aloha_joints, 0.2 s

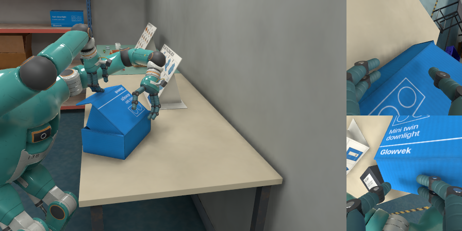R joints 153 34 -65 102 -66 75 15, 319 177 218, 3 45 -89, 7 -89 -45, 43, tips 0 -31 145, 12 28 146, -12 30 146. L joints 121 95 -71 108 -44 67 -76, 500 179 131, 5 -67 -74, -42 -69 59, 81, tips 0 50 145, 12 -49 147, -12 -48 147. Torso joints 277. Base. Camera 1013 -863 591, -32 87 -38, 93 36 3
[2.117, 1.660, -1.234, 1.879, -0.769, 1.176, -1.323, 0.64, 0.000, 0.050, 0.145, 0.012, -0.049, 0.147, -0.012, -0.048, 0.147, 2.671, 0.600, -1.127, 1.778, -1.151, 1.301, 0.259, 0.34, 0.000, -0.031, 0.145, 0.012, 0.028, 0.146, -0.012, 0.030, 0.146, 0.277, 0.000, 0.000, 0.000]

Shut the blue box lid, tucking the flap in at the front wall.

[2.123, 1.618, -1.229, 1.907, -0.807, 1.135, -1.270, 0.65, 0.000, 0.050, 0.145, 0.012, -0.049, 0.146, -0.012, -0.049, 0.147, 2.670, 0.599, -1.127, 1.776, -1.152, 1.300, 0.256, 0.35, 0.000, -0.031, 0.145, 0.012, 0.031, 0.146, -0.012, 0.030, 0.146, 0.277, 0.000, 0.000, 0.000]
